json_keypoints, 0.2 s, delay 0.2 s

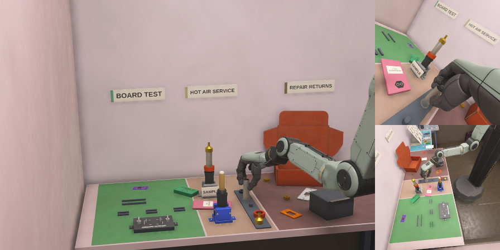R 751 -27 73, 34 3 -94, 94 9 34, 19, tips 19 34 149, 31 72 151, 9 74 150, -13 48 80. Camera -679 993 733, 85 -46 -24, -48 -88 -2
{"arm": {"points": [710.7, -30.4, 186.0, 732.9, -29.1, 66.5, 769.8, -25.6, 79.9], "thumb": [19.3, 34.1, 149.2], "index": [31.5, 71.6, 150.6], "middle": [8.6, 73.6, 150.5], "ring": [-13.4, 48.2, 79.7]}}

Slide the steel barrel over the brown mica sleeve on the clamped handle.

{"arm": {"points": [710.8, -30.4, 185.2, 741.3, -28.3, 68.6, 761.6, -26.4, 76.0], "thumb": [21.0, 50.7, 145.0], "index": [30.3, 67.2, 148.5], "middle": [7.6, 67.1, 147.7], "ring": [-13.4, 48.2, 75.7]}}
